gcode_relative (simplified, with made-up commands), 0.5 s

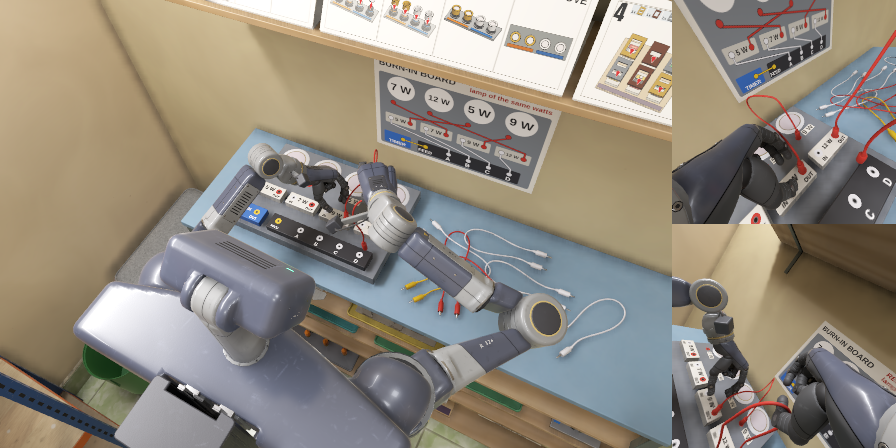R 491 43 281, 36 28 -89, 71 53 45, 6, tips 17 32 105, 18 62 108, 6 44 75, -10 40 66, -21 39 59. L 528 161 109, -14 -35 -93, -93 37 0, 28, tips 15 -25 124, 24 -68 125, 6 -68 126, -10 -41 64, -21 -39 59. Base. Camera -107 -304 1202, 44 33 -83, 48 -87 -9

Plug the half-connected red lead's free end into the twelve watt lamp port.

T1 G91 G1 X-0.4 Y-0.1 Z0.2 A0.0 B0.0 C0.0 S6.0
T2 G91 G1 X-57.1 Y-28.8 Z-7.7 A-3.2 B1.2 C8.7 S26.0
T2 M100 (ring) 0.0 0.2 2.3
